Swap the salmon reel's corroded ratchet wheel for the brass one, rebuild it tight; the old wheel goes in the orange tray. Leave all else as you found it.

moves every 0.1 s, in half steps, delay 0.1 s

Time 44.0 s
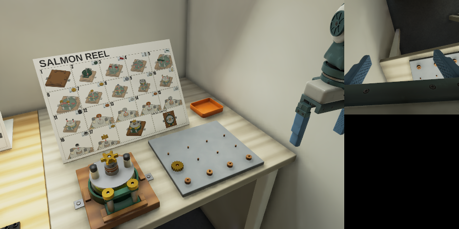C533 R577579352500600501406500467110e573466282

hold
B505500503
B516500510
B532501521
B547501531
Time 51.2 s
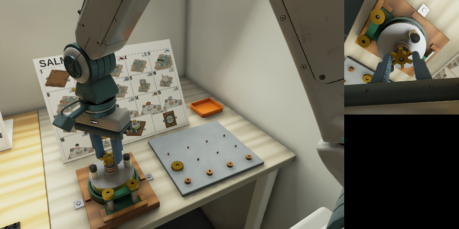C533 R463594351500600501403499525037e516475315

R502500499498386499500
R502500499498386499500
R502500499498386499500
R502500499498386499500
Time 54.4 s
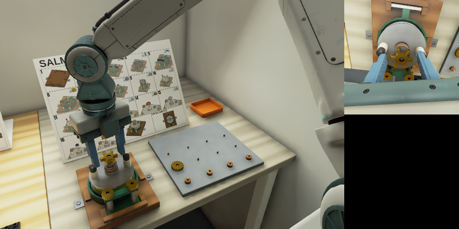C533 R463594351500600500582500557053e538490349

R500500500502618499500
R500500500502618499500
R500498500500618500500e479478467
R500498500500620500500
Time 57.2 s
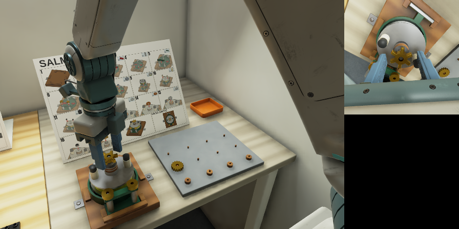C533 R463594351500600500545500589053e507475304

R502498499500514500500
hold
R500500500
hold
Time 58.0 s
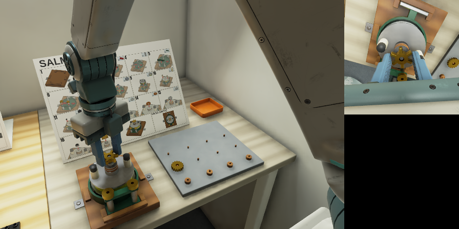C533 R463594351500600500560500580036e505476302

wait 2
R500500500500476500500
R500500500500448500500
R500500500500418500500
R500500500498396501500
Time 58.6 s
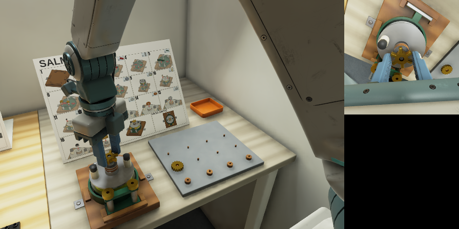C533 R463594351500600500540500592036e506475303

R500500500498384501500
R500500500498382501500
R499500498498382501500
R499500498498382501500
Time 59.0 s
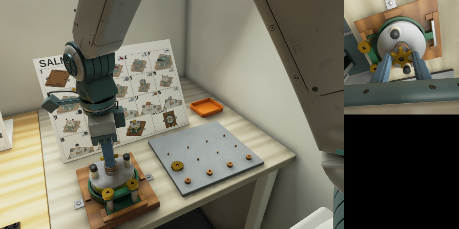C533 R463594351500600501461499592036e510475307

R499500498498382499500
R501500498498382499500
R501500498498380499500
R501500498498380499500
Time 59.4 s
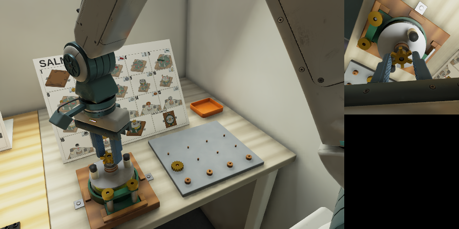C533 R463594351500600501406499533036e514474312

R501500498498382499500
R501500498498382499500
R501500498498382499500
R502500499498382499500
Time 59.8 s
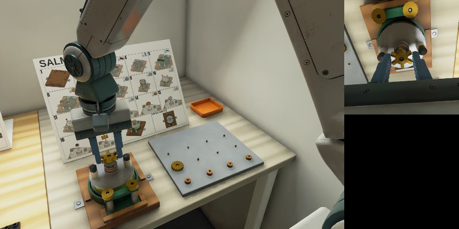C533 R463594351499600501412500452036e518475318

R502500499498382499500
R502500499499382498500
R502500499499382498500
R502500499499380498500e524512539
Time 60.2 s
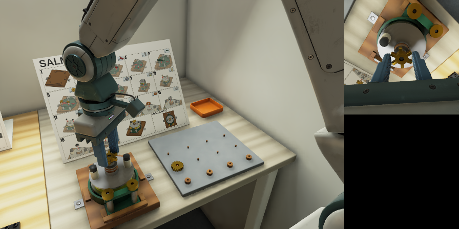C533 R463594351499600501477500403036e522476323

R502500499499380498500
R502500499498382499500
R500500500500382500500
R500500500500382500500
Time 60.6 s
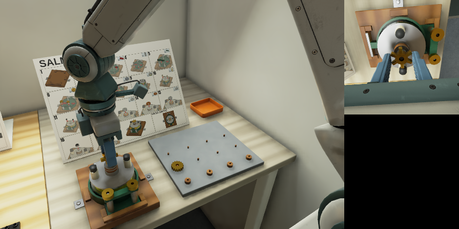C533 R463593351500600500548500412036e527478331

R500500500498382501500
R500500500498382501500
R500500500498382501500
R500500500498382501500
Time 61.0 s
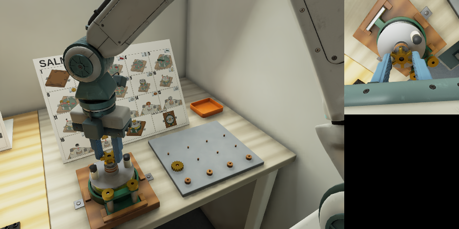C533 R463593351500600500599500487036e532482338

R500500500500380500500
R498500501498384501500
R498500501498404501500
R498500501500430500500
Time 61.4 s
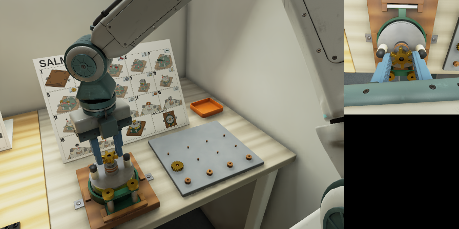C533 R463593351500600500577500564036e536487345

R499500498500462500500
R499500498500486500516
hold
hold
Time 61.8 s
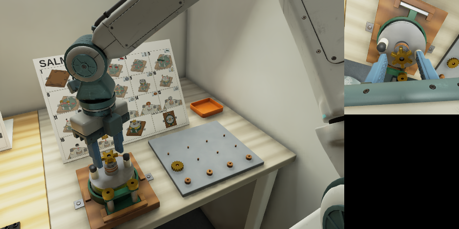C533 R463593351500600500560499580052e538489348

hold
R500500500498504501500
R500500500500524500500
R500500500500550500500e495490489
R500500500500580500500
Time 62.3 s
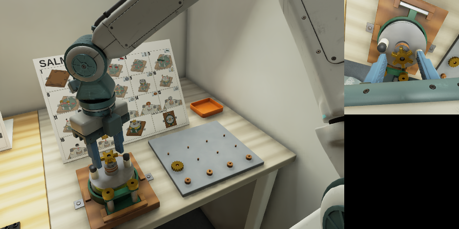C533 R463594351500600500565500576052e538489348

R501500502500604500500
R500498500502616499500
R499498498501618498500
R502500499499618498500
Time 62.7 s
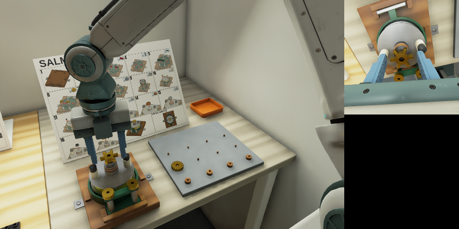C533 R463594351500600500598500520052e534484342

R501500502500618500500
R500500500502618499500
R500500500502618499500
R500500500500618500500
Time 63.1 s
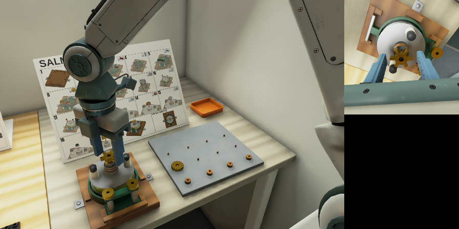C533 R463594351500600500580500441052e529480334

R502500501500618500500
R500498500501618498500
R500500500501618498500
R500500500500618500500e482494474
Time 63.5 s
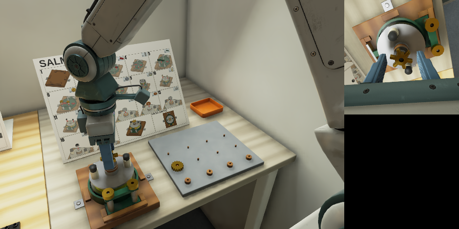C533 R463594351500600500510500400052e524477327

R502500499500620500500
R502500499500620500500
R500498500502618499500
R500500500502618499500
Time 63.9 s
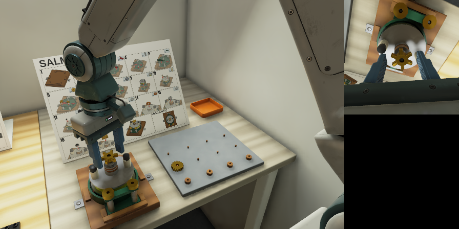C533 R463594351500600500440500420052e520475321

R500500500502618499500
R500500500500618500500
R500500500500618500500
R501500502500618500500
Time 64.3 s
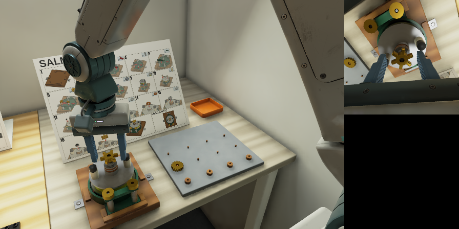C533 R463594351500600500400500501052e516474315

R500500500502618499500
R500500500502618499500e483500480
R500500500502618499500
R501500502500618500500
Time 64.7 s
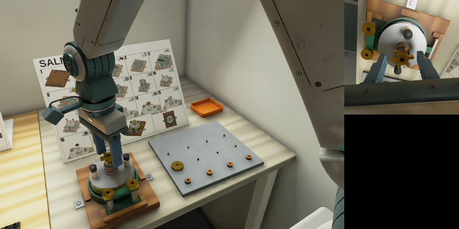C533 R463594350500600500434500575052e512474310

R500500500500618500500
R500498500502618499500
R502500499502614499500
R500500500500596500500
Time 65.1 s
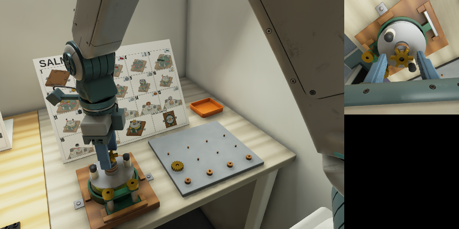C533 R463593351500600500511500599052e508475305

R500500500500570500500
R501498502500538500500
R502500499500514500500
hold
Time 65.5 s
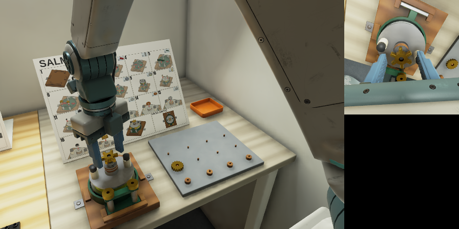C533 R463593351500600500558500582052e505476301

hold
R500500500500500500474
hold
hold
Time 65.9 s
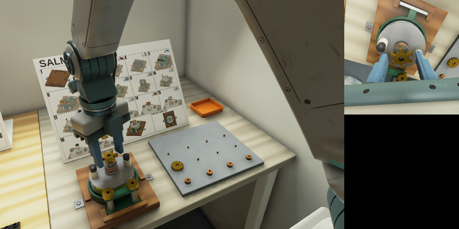C533 R463594351500600500560500580037e505476301

hold
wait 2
R501500502500476500500
R501500502500448500500
R500500500500418500500
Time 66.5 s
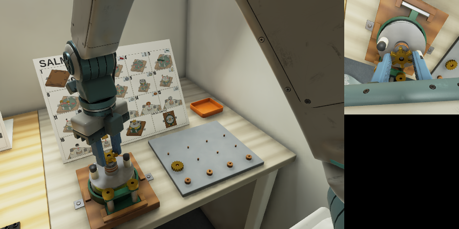C533 R463594351500600500551500586036e505476301

R500500500500396500500
R500500500498384501500
R500500500498382501500
R500500500498382501500
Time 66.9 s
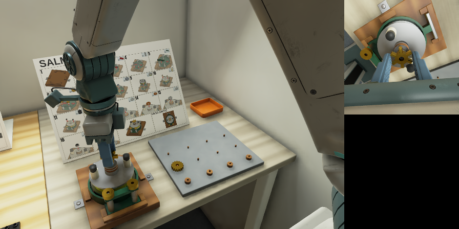C533 R463593351500600500481500598036e509475306

R499500498498382501500
R499500498498382501500
R499500498498380499500
R501500498498380499500
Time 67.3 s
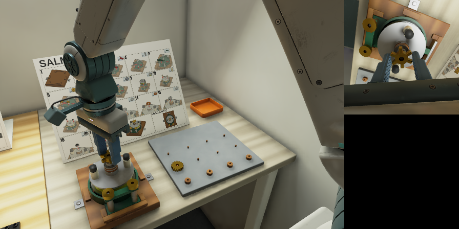C533 R463593351500600501415499552036e513474311

R501500498498382499500
R501500498498382499500
R501500498498382499500
R501500498498382499500
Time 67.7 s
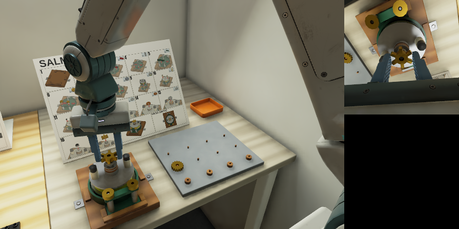C533 R463593351499600501402500481036e517474316

R501500498498382499500
R502500499498380499500
R502500499498380499500
R504500499499382498500
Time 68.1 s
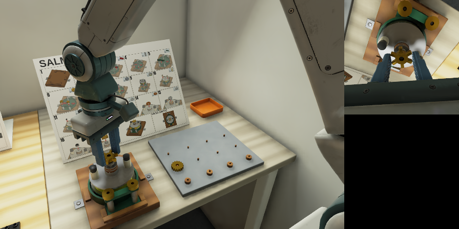C533 R463593351499600501458500409036e521475321

R502500499499382498500
R502500499499382498500
R502500499499382498500
R502500499498382499500
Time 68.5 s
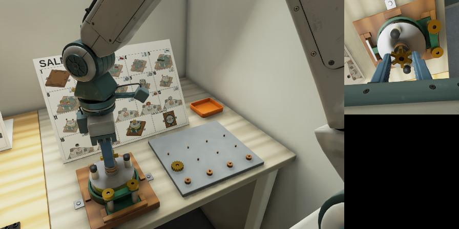C533 R463593351500600500539501408036e525477327

R502500499498382501500
R500500500498382501500
R500500500500382500500e527524542
R501500502498380501500
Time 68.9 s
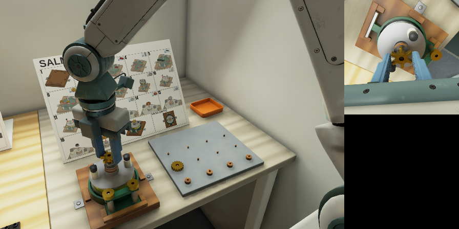C533 R463593350500600500594500467036e529479334

R500500500498380501500
R498500501500382500500
R498500501500386500500
R498498501498404501500
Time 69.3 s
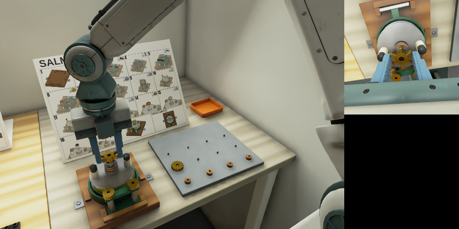C533 R463593351500600500588500548036e535485343

R498498501498430501500
R498498499500462500500
R499498498500486500516
hold
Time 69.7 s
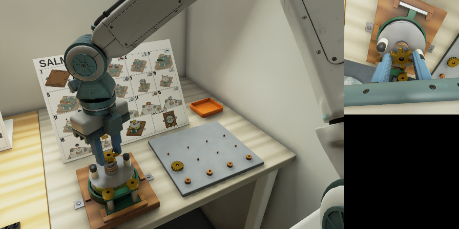C533 R463593351500600501560499580036e538489347

hold
hold
R500502500500504500500
R500502500500524500500
R500500500500548500500
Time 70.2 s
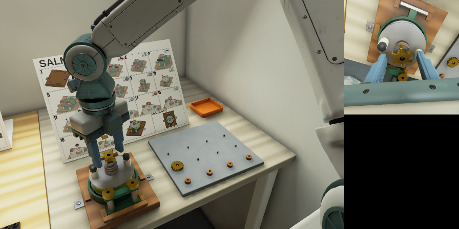C533 R463593351500600500561500579052e538489347

R500498500500580500500
R500500500500604500500
R500500500500616500500
R500500500502618499500
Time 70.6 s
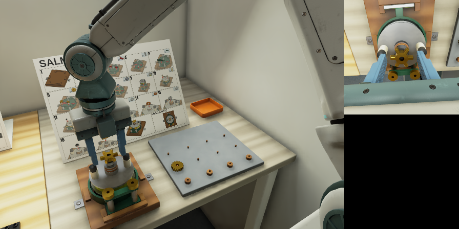C533 R463593351500600500592500540052e535485342

R502500499501618498500
R502500499499618498500
R500498500500618500500
R500498500502620499500
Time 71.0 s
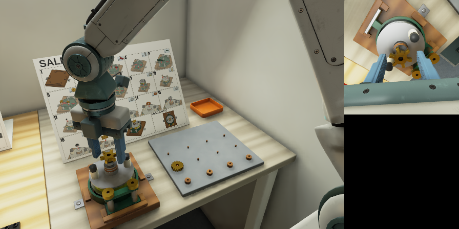C533 R463593351500600500591500459052e530480334

R500500500502618499500
R500500500500618500500
R501500502500618500500e482492476
R500500500501618498500
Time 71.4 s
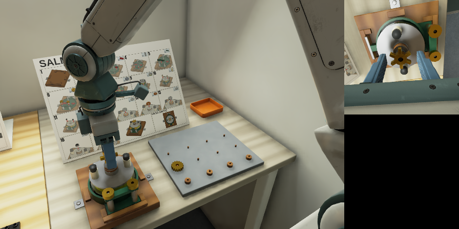C533 R463593351500600500530500405052e525477327

R500500500501618498500
R500500500500618500500
R502500499500618500500
R502500501502618499500
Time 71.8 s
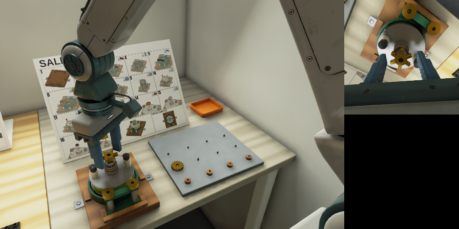C533 R463593351500600500459500409052e521475322

R500500500502620499500
R500500500500620500500
R500500500500618500500
R500498500502618499500
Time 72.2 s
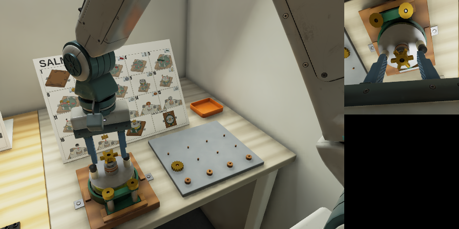C533 R463593351500600500402500480052e517475316

R500498500502618499500
R500500500500618500500
R501500502500618500500
R500500500502618499500
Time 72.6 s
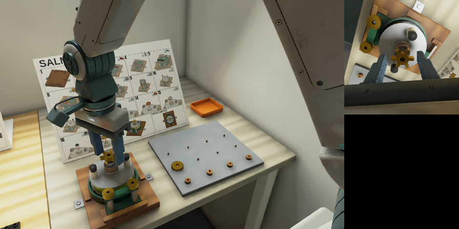C533 R463593351500600500420500559052e513474310

R500500500502618499500
R500500500502618499500e483502480
R500500500500618500500
R502500499500614500500
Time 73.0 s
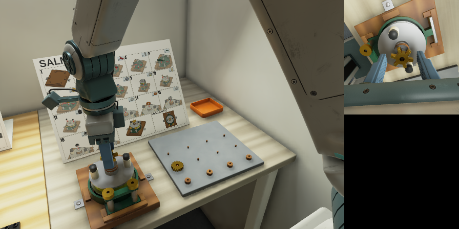C533 R463593351500600500490500600052e509475305

R502500499500596500500
R500500500502570499500
R499500502502538499500e482506481
R498500501500514500500
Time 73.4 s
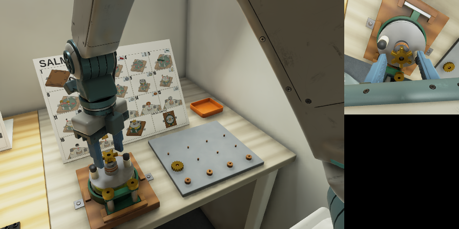C533 R463593351500600500555500584052e505476301

hold
hold
hold
R500500500500500500474
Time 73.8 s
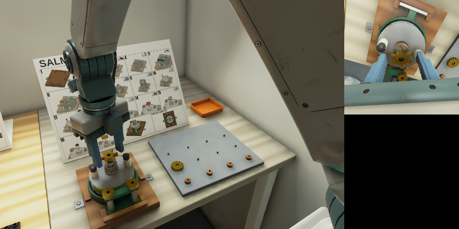C533 R463593351500600500560500580052e504476299

hold
hold
hold
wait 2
R500500500500472500500
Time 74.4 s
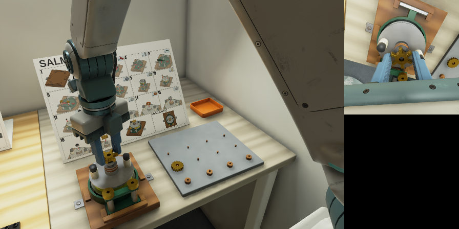C533 R463593351500600500560500580036e504476300

R500500500500442500500
R500500500500412500500
R500500500500394500500
R500498500500384500500
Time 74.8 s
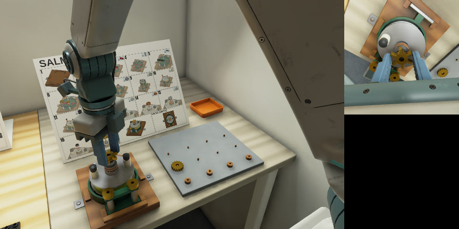C533 R463593351500600500529500596036e506475302

R500498500498382501500
R500498500498382501500
R500498500498382501500
R499498498498382501500
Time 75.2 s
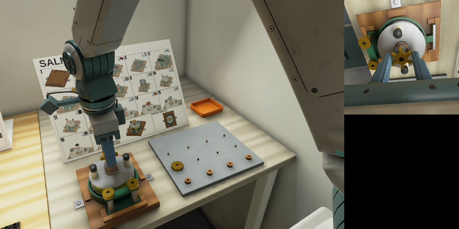C533 R463593351500600500449500586036e510475307

R499498498498382499500
R499498498498382499500
R499498498498382499500
R500498500498380499500
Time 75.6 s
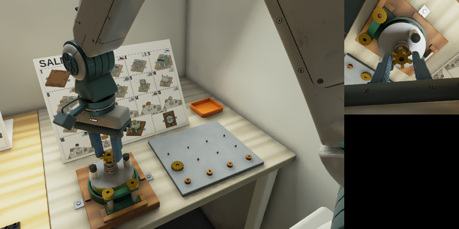C533 R463593351500600501402500520036e514474312

R502498499498380499500
R502498499498382499500
R502498499498382499500
R502496499498382499500
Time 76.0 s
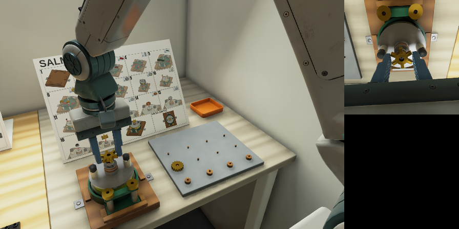C533 R463593351500600501420500441037e518474317

R502496499498382499500
R500496500498382501500
R500496500498380501500
R499496498498380501500
